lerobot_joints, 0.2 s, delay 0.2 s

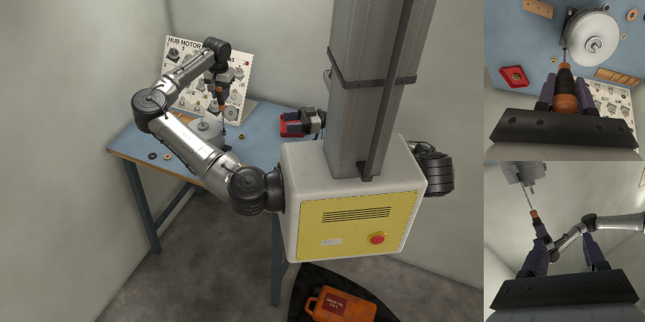R joints 46 28 -56 111 109 -33 -48, 452 60 1008, -2 100 0, -100 -2 0, 56. L joints 106 46 -97 90 101 -95 17, 566 283 1068, 0 0 -100, 44 90 0, 29. Torso joints 274. Base. Camera -666 278 1922, 72 -3 -69, -9 -100 -4
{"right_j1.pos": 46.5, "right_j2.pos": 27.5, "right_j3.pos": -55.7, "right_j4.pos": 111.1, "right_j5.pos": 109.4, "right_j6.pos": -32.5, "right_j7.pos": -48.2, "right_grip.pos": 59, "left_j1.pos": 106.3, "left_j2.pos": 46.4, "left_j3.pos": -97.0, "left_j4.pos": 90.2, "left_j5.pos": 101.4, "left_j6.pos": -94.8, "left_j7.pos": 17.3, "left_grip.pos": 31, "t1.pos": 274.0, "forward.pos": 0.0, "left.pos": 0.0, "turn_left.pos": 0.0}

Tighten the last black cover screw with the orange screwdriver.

{"right_j1.pos": 46.5, "right_j2.pos": 27.5, "right_j3.pos": -55.6, "right_j4.pos": 111.1, "right_j5.pos": 109.4, "right_j6.pos": -32.6, "right_j7.pos": -48.3, "right_grip.pos": 59, "left_j1.pos": 104.2, "left_j2.pos": 46.7, "left_j3.pos": -94.1, "left_j4.pos": 90.9, "left_j5.pos": 99.6, "left_j6.pos": -96.0, "left_j7.pos": -36.9, "left_grip.pos": 25, "t1.pos": 274.5, "forward.pos": 0.2, "left.pos": -0.1, "turn_left.pos": 0.0}
